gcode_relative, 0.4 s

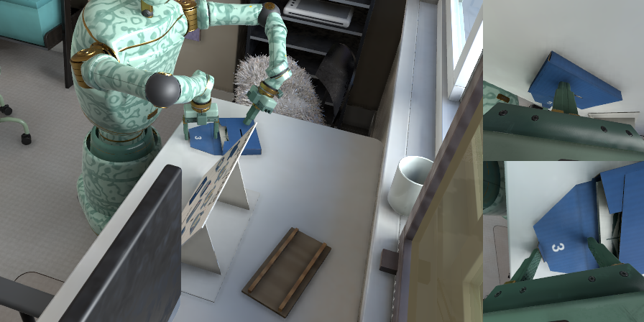R 396 -27 17, 2 2 -100, 78 62 3, 90. L 499 117 38, -26 -44 -86, 86 -51 1, 0. Base. Camera 1116 -1160 1065, -33 68 -65, 86 50 9

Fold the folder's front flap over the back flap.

T1 G91 G1 X5.5 Y4.6 Z-2.5 A0.1 B-0.3 C0.0 S89.9
